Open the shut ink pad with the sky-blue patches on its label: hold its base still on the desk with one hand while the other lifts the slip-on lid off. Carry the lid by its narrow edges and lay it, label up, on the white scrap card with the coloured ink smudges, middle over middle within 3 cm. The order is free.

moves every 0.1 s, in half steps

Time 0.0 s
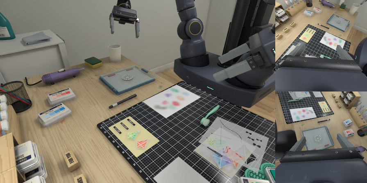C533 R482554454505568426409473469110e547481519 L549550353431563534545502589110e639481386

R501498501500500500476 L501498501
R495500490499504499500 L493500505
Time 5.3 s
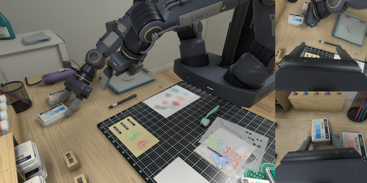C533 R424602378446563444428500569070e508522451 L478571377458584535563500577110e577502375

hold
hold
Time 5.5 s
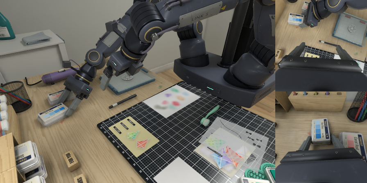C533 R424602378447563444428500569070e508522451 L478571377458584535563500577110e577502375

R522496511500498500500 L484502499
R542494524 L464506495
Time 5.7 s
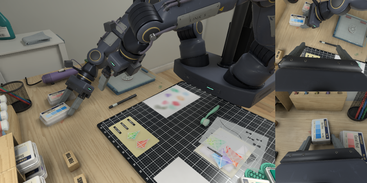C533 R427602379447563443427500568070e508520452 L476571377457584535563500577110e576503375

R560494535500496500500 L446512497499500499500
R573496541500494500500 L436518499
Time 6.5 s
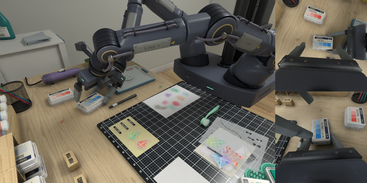C533 R456602395450563440423500564070e501510483 L452587385458584534563500577110e553529383

R523502510 L498534536
L504524525
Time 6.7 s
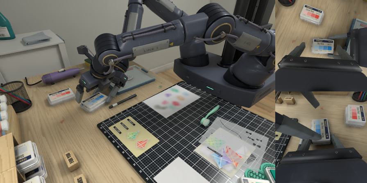C533 R457602396450563440423499563070e500510485 L452591388458584534563500577110e553529384

L504512514
hold
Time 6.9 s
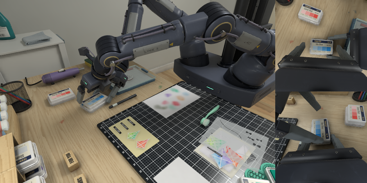C533 R457602396450563440423500563070e500510485 L452592389458584534563500577110e553528384

hold
hold
R501498501
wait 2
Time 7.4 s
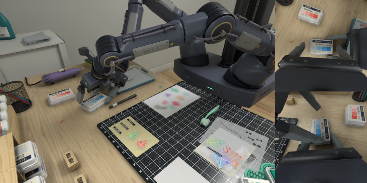C533 R457602396450563440423500563070e500510485 L452592389458584534563500577110e553528384

L506498500
hold
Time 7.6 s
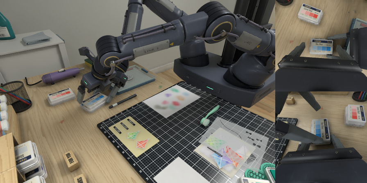C533 R457602396450563440423500563070e500510485 L453592389458584534563500577110e553528384

hold
hold
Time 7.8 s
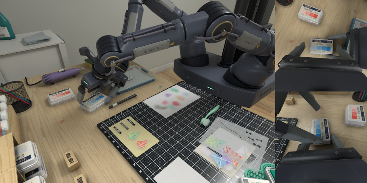C533 R457602396450563440423500563070e500510485 L453592389458584534563500577110e553528384

R503500500 L498508506
L495518512
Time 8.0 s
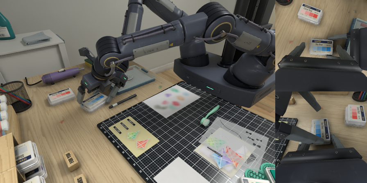C533 R457602396450563440423500563070e500510485 L452593390458584534563500577110e553528385

R501502501 L495526514
L498528511
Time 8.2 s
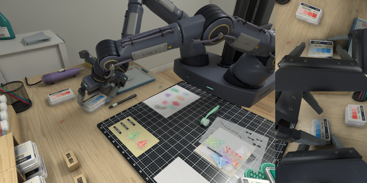C533 R457602396451563440423500563070e500510485 L451596391458584534563500577110e552530385

L500526506
L501518501
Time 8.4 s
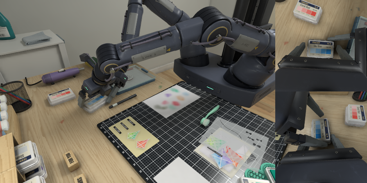C533 R457602396451563440423500563070e500510485 L451599392458584534563500577110e551531385

hold
hold
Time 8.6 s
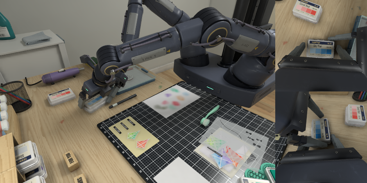C533 R457602396451563440423500563070e500510485 L451599392458584534563500577110e551532385

L503498500
L503498500500498500475
hold
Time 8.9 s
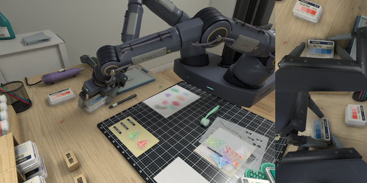C533 R457602396451563440423500563070e500510485 L451599392458584534563500578110e551532385

hold
hold
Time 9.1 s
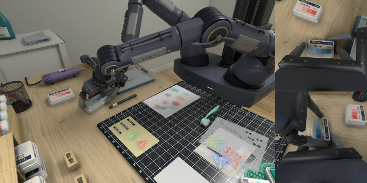C533 R457602396451563440423500563070e500510485 L451599392458584534563500578102e551532385

hold
hold
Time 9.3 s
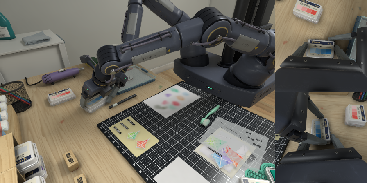C533 R457602396451563440423500563070e500510485 L451599392458584534563500578095e551532385

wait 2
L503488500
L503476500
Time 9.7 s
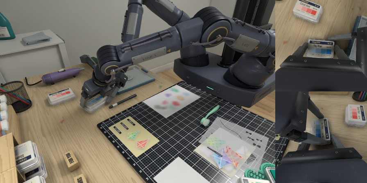C533 R457602396451563440423500563070e500510485 L451599392458584534563500578095e551531385

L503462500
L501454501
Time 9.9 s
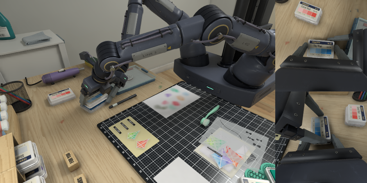C533 R457602396451563440423500563070e500510485 L451595392458584534563500578095e552530386

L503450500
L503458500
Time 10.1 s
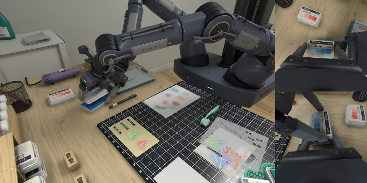C533 R457602396451563440423500563070e500510485 L451590392458584534563500578096e552528386

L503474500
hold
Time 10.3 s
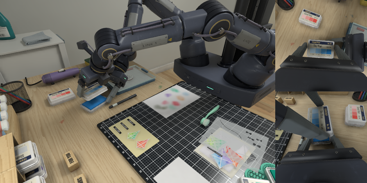C533 R457602396451563440423500563070e500510485 L451587392458584534563500578097e553527387

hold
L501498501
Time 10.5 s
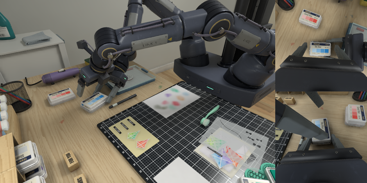C533 R457602396451563440423500563070e500510485 L451587392458584534563500578097e553527387

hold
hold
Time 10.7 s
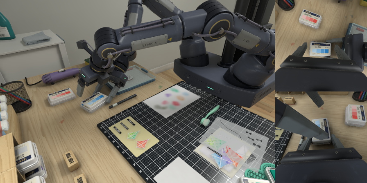C533 R457602396451563440423500563070e500510485 L451587392458584534563500578096e552527387

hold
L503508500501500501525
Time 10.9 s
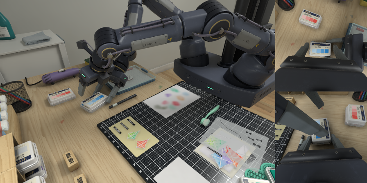C533 R457602396451563440423500563070e500510485 L451587392458584534563500578085e552527387

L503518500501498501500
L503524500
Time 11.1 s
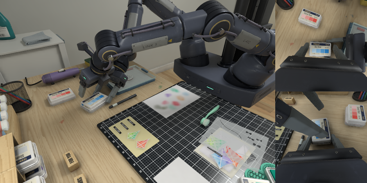C533 R457602396451563440423500563070e500510485 L451588392457584534563500578085e553528386

L503526500500498500500
L503528500500498500500
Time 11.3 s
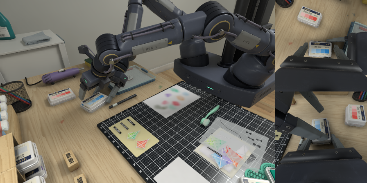C533 R457602396451563440423500563070e500510485 L451592392457584534562500579098e552528386

L503526500
L503524500
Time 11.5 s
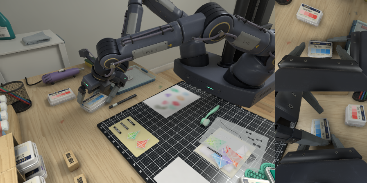C533 R457602396451563440423500563070e500510485 L451594392457584534561500579110e552529386

L501522501
L501518501
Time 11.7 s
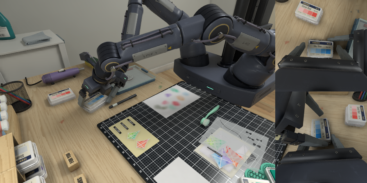C533 R457602396451563440423500563070e500510485 L451597392457584534561500579110e552530385

L500512500
L503506500
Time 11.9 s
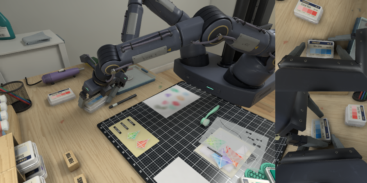C533 R457602396451563440423500563070e500510485 L451599392457584534561500579110e551531385

L503500500
hold
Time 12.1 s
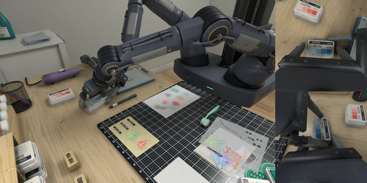C533 R457602396451563440423500563070e500510485 L451599392457584534561500579110e552531385

L503498500500498500475
hold
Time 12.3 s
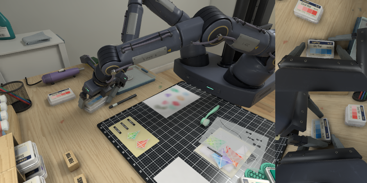C533 R457602396451563440423500563070e500510485 L451600392457584534561500579110e552531385

hold
hold
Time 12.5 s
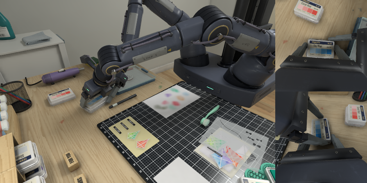C533 R457602396451563440423500563070e500510485 L451599392457584533561500580096e552531385

hold
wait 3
L501486501
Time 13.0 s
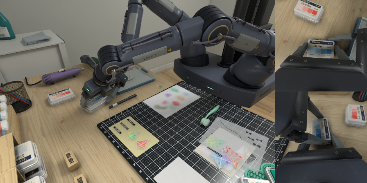C533 R457602396451563440423500563070e500510485 L451599392457584533561500579095e552531385

L501474501
L503460500
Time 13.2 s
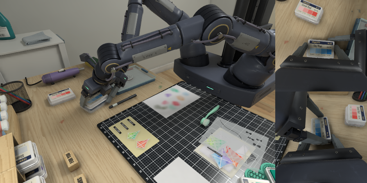C533 R457602396451563440423500563070e500510485 L451597392457584533561500579095e552530386

L503454500
L503452500
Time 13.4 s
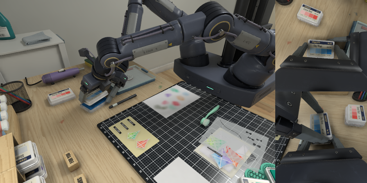C533 R457602396451563440423500563070e500510485 L451592392457584533561500580095e553528386

L503458500
L503472500
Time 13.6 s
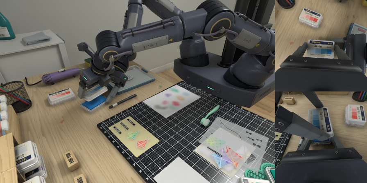C533 R457602396451563440423500563070e500510485 L451588392457584533561500580095e553526387

hold
hold
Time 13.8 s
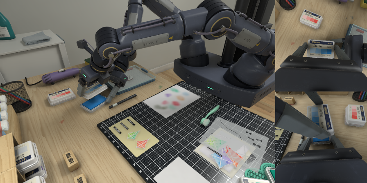C533 R457602396451563440423500563070e500510485 L451587392457584533561500580095e553526387

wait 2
L501500501
hold
